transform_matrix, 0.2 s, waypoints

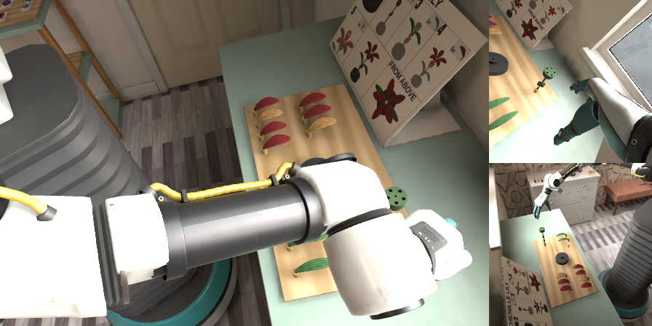R 395 -649 215, 0 0 -100, 100 1 0, 96, tips 15 -12 123, 24 105 124, 6 106 125, -10 40 67, -22 39 60. Base. Camera 183 -711 712, 22 55 -80, 81 -56 -16
matrix: -0.010 1.000 0.000 0.395 1.000 0.010 0.004 -0.649 0.004 0.000 -1.000 0.215; gripper: 0.096; thumb: 0.015 -0.012 0.123; index: 0.024 0.105 0.124; middle: 0.006 0.106 0.125; ring: -0.010 0.040 0.067; little: -0.022 0.039 0.060
base: 0.000 0.000 0.000

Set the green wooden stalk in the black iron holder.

matrix: -0.028 1.000 0.000 0.400 1.000 0.028 0.015 -0.638 0.015 0.001 -1.000 0.215; index: 0.024 0.106 0.124; middle: 0.005 0.106 0.125; ring: -0.010 0.040 0.066
base: 0.000 0.000 0.001
